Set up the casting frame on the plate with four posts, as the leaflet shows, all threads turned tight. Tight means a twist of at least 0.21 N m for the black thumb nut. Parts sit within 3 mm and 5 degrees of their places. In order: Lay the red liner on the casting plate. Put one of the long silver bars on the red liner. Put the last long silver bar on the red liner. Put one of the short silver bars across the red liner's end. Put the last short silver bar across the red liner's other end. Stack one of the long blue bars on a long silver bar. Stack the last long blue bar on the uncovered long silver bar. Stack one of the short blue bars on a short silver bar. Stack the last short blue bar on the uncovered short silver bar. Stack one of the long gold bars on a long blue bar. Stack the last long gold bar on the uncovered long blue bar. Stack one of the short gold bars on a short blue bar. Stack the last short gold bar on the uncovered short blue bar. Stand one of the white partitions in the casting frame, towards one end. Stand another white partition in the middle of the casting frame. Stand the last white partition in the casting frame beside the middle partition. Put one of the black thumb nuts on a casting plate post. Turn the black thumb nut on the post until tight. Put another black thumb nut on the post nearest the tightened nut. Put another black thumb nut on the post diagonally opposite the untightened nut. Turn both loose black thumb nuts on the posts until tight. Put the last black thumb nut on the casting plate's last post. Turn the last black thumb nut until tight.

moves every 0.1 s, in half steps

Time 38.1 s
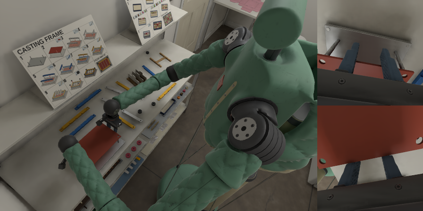C551 R461790425496600494418500557039e555743515 L424790372503600504417500557041e510729278

R498498500 L502496500500500502500
hold
hold
R500498500 L502498502
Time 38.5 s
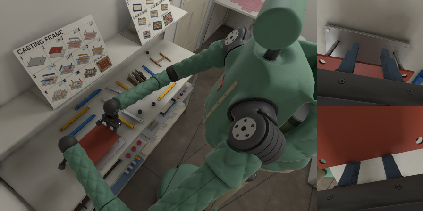C551 R461790425496600494418500557039e555743515 L423789372503600504417500556041e510728278

R500502500 L502502502
R500508502 L501508504
R502512502 L503512505
R502514500 L504514503
